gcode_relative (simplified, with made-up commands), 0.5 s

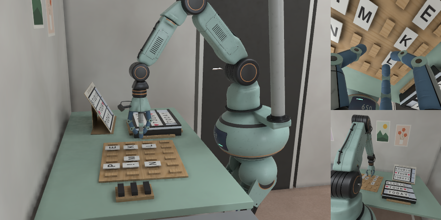R 442 45 102, 1 2 -100, -6 -100 -3, 42, tips 0 -49 147, 16 9 147, -16 10 146. Base. Camera 612 1329 541, -20 -94 -26, -98 21 0

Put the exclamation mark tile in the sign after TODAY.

G91 G1 X43.7 Y98.3 Z-14.5 A-1.3 B0.0 C-0.4 S41.9
